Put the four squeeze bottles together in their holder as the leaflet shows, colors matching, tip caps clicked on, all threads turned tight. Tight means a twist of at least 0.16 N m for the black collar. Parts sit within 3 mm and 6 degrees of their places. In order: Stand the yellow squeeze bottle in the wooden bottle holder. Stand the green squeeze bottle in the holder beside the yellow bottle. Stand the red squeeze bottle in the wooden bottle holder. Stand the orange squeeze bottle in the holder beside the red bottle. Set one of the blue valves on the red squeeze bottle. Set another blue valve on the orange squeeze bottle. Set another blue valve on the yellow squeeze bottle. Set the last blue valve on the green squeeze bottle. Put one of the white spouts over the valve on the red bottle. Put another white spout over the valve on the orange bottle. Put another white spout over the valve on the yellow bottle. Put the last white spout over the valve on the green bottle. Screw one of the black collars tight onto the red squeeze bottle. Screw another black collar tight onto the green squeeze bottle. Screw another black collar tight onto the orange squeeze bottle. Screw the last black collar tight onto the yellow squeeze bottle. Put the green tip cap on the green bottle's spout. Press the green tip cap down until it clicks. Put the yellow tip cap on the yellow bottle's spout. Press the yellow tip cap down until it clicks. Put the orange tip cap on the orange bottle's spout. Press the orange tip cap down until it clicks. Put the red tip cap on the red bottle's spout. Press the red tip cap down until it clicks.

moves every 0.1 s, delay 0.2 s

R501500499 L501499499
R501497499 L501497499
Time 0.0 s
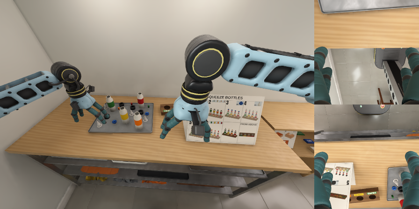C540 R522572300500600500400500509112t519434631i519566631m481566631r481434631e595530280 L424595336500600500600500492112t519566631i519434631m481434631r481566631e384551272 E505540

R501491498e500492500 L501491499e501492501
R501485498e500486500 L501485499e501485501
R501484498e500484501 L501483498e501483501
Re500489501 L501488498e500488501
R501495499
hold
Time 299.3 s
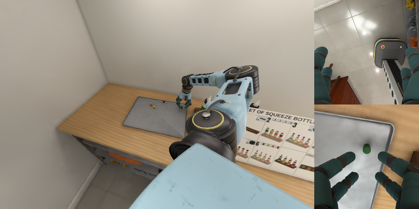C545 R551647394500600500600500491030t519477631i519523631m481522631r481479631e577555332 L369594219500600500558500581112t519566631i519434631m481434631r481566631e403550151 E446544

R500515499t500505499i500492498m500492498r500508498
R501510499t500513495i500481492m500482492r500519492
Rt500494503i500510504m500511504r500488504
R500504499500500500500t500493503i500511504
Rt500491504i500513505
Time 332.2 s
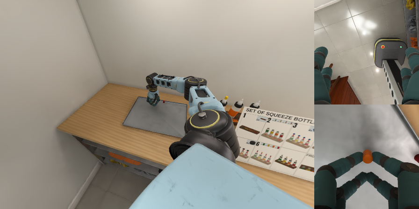C545 R498644400500600501583500556009t519489630i519514630m481506630r481495630e552569345 L370594219500600500558500581112t519566631i519434631m481434631r481566631e404550151 E446544

R554462476499502500500
R554462476499502500500
R554462475499502500500e543463469
R555461475499502500500e538464466
R555462475499502500500e535469463
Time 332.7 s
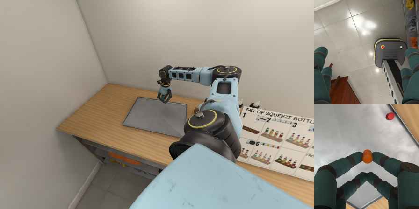C545 R520628391500600501584499554009t519489630i519514630m481506630r481495630e573552335 L370594219500600500558500581112t519566631i519434631m481434631r481566631e403550151 E446544

R556463476498502500500e531470460
R557465477499502500500
R558467479499502500500
R560470480499503499500
R562473481
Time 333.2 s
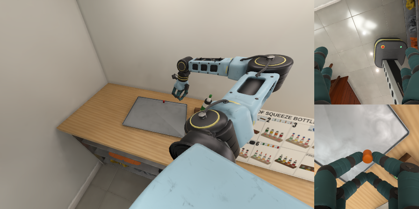C545 R543613381499600501586500551009t519489630i519514630m481506630r481495630e587539317 L369593219500600500558500581112t519566631i519434631m481434631r481566631e403550151 E446544

R564476482499502500500
R566480484499502500500
R567483486499503500500
R568487488
R569491490500502499500
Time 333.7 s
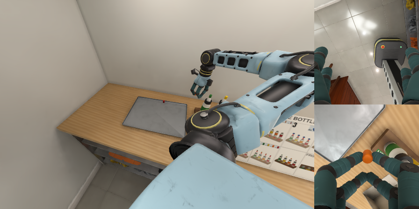C545 R569602374499600501588500548009t519489630i519514630m481506630r481495630e593534301 L369593219500600500558500581112t519566631i519434631m481434631r481566631e403550152 E446544

R569494492500502499500e507507483
R570496493500503499500e506509490
R569498493e504509496
R570500494500502499500
R569500494500502499500
